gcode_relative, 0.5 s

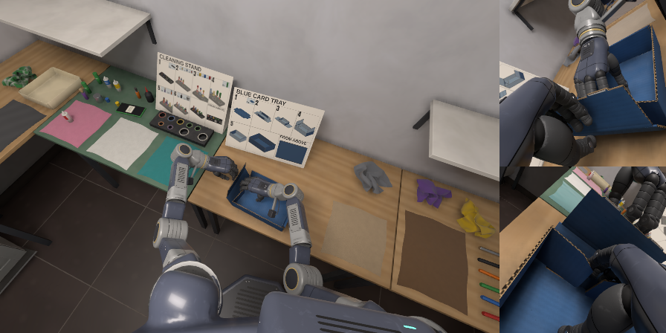R 519 164 30, 8 28 -96, 26 92 29, 74, tips 17 3 125, 21 90 126, 4 93 125, -12 90 122, -28 101 104. L 544 262 101, 7 -36 -93, -19 91 -37, 12, tips 15 -33 124, 21 -61 126, 4 -60 125, -12 -61 122, -27 -63 109. Base. Camera 96 121 1004, 50 7 -86, 21 -98 5

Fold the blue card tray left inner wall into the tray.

T1 G91 G1 X0.0 Y0.0 Z0.0 A0.0 B0.0 C0.0 S56.5
T1 M100 (thumb) 0.0 0.9 -0.9
T1 M100 (index) 0.0 -1.1 -0.1
T1 M100 (middle) 0.0 -1.1 0.0
T1 M100 (little) 0.8 -3.0 1.3
T2 G91 G1 X0.6 Y0.3 Z-0.4
T2 M100 (index) 0.9 0.2 -0.7
